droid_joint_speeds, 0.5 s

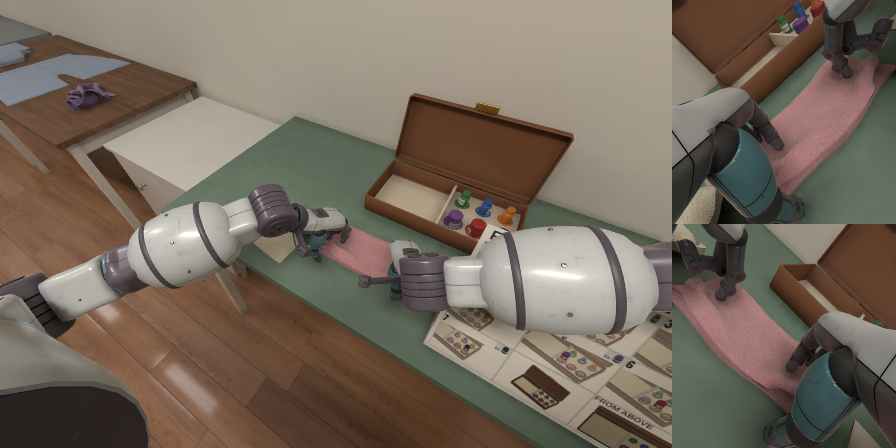R joints 105 30 -119 123 24 -71 104, 569 26 28, 5 1 -100, 98 20 5, 45, tips 21 14 153, 21 105 154, 9 55 93. L joints 35 52 -32 122 40 -59 19, 597 213 28, 5 -3 -100, -88 46 -6, 43, tips 21 -14 153, 22 -102 155, 9 -54 93. Torso joints 490. Base. Head 22 49. Camera 182 29 652, 61 25 -76, 38 -93 0

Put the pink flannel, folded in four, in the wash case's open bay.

[0.01, 0.00, -0.02, 0.04, -0.02, -0.03, 0.03, 0.63, 0.000, 0.000, 0.000, 0.000, 0.000, 0.000, 0.000, 0.000, 0.000, -0.04, 0.04, 0.02, 0.04, 0.00, 0.02, 0.02, 0.64, 0.000, 0.000, 0.000, 0.000, 0.000, 0.000, 0.000, 0.000, 0.000, -0.001, 0.000, 0.000, 0.000, 0.00, 0.00]
